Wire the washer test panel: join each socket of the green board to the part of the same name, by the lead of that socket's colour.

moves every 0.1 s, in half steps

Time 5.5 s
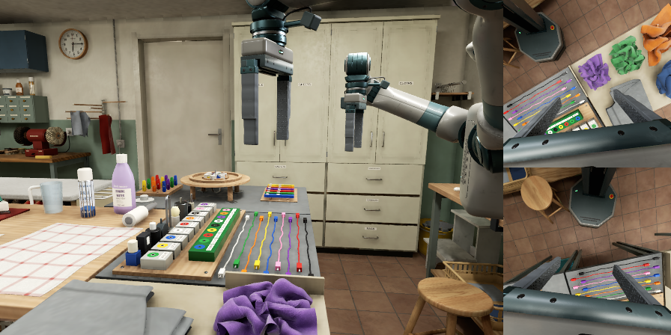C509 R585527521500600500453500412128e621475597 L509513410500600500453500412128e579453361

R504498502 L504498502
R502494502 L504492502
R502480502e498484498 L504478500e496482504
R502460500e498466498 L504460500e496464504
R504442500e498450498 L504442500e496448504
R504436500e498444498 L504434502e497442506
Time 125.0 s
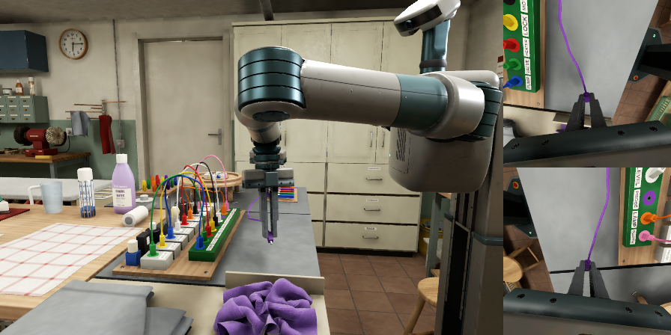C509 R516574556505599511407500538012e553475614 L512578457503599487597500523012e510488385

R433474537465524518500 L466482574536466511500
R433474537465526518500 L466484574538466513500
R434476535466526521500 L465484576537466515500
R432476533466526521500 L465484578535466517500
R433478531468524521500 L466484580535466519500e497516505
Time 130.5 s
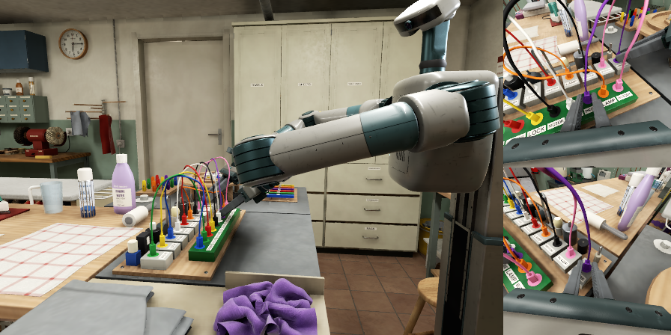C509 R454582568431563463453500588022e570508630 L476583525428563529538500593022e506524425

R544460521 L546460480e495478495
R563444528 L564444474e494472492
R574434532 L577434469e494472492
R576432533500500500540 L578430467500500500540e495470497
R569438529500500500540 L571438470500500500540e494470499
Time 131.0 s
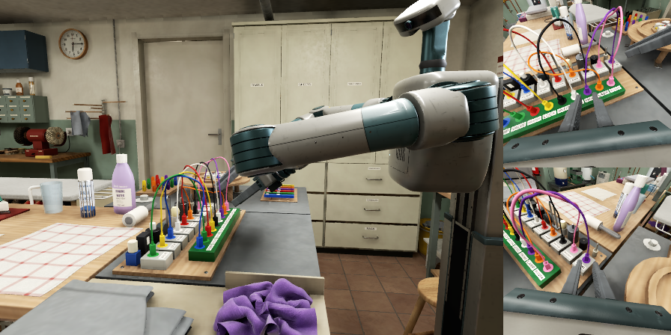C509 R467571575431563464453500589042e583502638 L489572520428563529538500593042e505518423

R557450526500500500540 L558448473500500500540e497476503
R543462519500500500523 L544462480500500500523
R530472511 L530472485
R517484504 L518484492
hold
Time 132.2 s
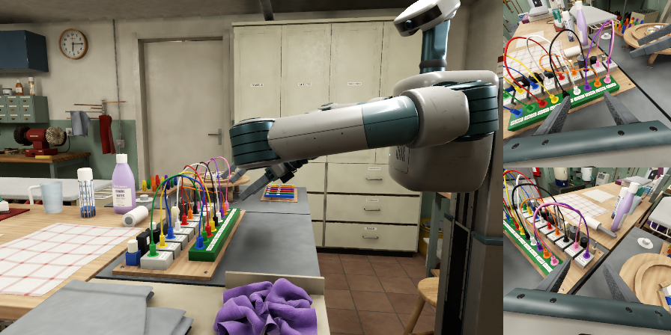C509 R474564578431563464454500589081e593498642 L496565517428563529538500593081e504515424

hold
hold
L503498497
done
